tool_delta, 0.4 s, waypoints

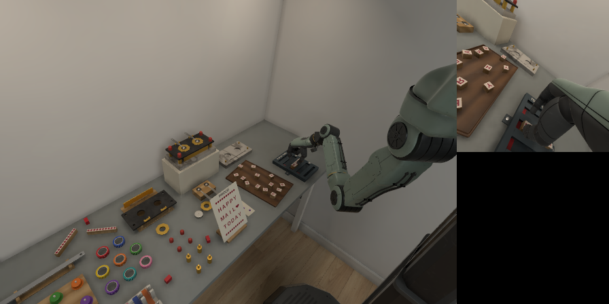R 410 842 1035, 2 100 1, -70 0 71, 14, tips 19 33 148, 20 80 150, 8 52 86, -13 49 79. Base. Camera 931, 3 62 79, 100 -5 0

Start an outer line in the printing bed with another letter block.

R652462489499502465501t500500500i500499500m500500503r500499500
